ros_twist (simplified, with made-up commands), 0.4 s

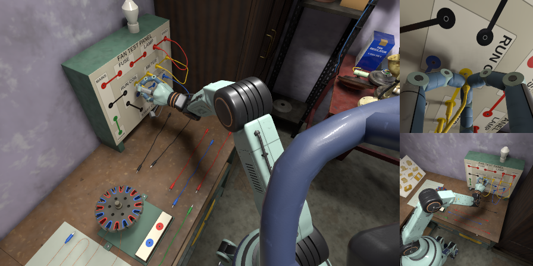R 659 -294 275, 100 0 1, -1 -11 99, 6, tips 0 -11 132, 9 5 132, -10 6 132. Base. Camera 141 236 852, 26 -58 -77, -88 -46 5

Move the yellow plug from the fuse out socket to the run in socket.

twist: {linear: {x: 0.014, y: -0.001, z: -0.002}, angular: {x: 0.00, y: 0.00, z: 0.00}}
gripper: {position: 0.008}
thumb: {thumb_x: 0.000, thumb_y: 0.010, thumb_z: -0.010}
index: {index_x: -0.010, index_y: -0.005, index_z: -0.015}
middle: {middle_x: 0.010, middle_y: -0.005, middle_z: -0.015}
cmd_vel: {linear: {x: 0.000, y: 0.000}, angular: {z: 0.000}}
